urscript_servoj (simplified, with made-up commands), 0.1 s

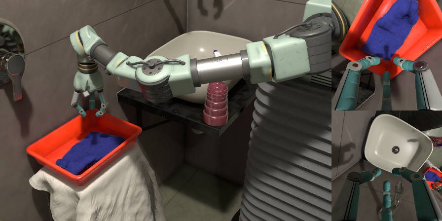R joints 123 19 -108 49 -111 133 70, 591 -198 1166, 0 0 -100, 0 100 0, 30, tips 0 -23 147, 20 12 147, -20 12 147. L joints 72 38 -58 54 103 -114 -59, 631 403 831, 7 1 -100, 30 95 3, 36, tips 0 26 147, 22 -13 146, -23 -13 147. Torso joints 306. Camera -185 1056 1482, 52 -66 -54, -79 -61 -1
right: servoj([2.1528, 0.3257, -1.8872, 0.8623, -1.9400, 2.3290, 1.2281])
right: rq_move(201)
right: set_thumb([0.000, -0.023, 0.147])
right: set_index([0.020, 0.012, 0.147])
right: set_middle([-0.020, 0.012, 0.147])
left: servoj([1.2485, 0.6670, -1.0201, 0.9449, 1.7902, -1.9871, -1.0368])
left: rq_move(191)
left: set_thumb([0.000, 0.026, 0.147])
left: set_index([0.022, -0.013, 0.146])
left: set_middle([-0.023, -0.013, 0.147])
set_torso([0.306])

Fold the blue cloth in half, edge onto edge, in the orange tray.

right: rq_move(200)
left: servoj([1.2694, 0.6771, -1.0744, 0.9418, 1.8189, -1.9569, -0.5833])
